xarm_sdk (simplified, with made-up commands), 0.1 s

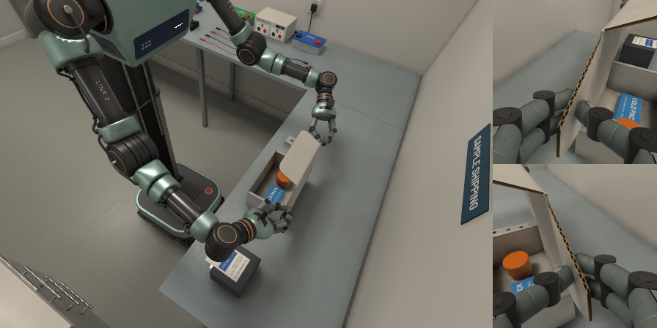R 658 -165 195, 36 85 -38, 92 -39 0, 0, tips 0 -8 143, 12 5 145, -12 10 145. L 655 160 196, 38 -85 -37, -92 -40 -1, 0, tips 0 8 145, 12 -7 146, -12 -10 147. Base. Camera 689 -538 882, -25 54 -81, 86 51 7
right.set_servo_cartesian([658.2, -165.3, 195.3, -179.7, -67.9, 66.9])
right.set_gripper_position(0)
right.move_thumb(0.0, -8.5, 143.4)
right.move_index(11.5, 5.5, 145.3)
right.move_middle(-11.5, 10.3, 145.2)
left.set_servo_cartesian([655.3, 159.9, 196.2, -179.0, -68.2, -67.3])
left.set_gripper_position(0)
left.move_thumb(0.0, 7.5, 145.2)
left.move_index(11.5, -6.5, 146.2)
left.move_middle(-11.5, -10.5, 146.6)
base.move(0.0, 0.0, 0.0)

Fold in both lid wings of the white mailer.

right.set_servo_cartesian([656.1, -165.3, 194.9, -179.5, -67.9, 64.2])
right.move_thumb(0.0, -1.2, 139.6)
right.move_index(11.5, -2.0, 141.7)
right.move_middle(-11.5, 4.3, 142.7)
left.set_servo_cartesian([653.4, 159.4, 195.8, -179.2, -68.2, -64.6])
left.set_gripper_position(4)
left.move_thumb(0.0, -5.2, 138.8)
left.move_index(11.5, 0.6, 142.9)
left.move_middle(-11.5, 0.5, 142.4)
base.move(0.0, 0.1, 0.0)
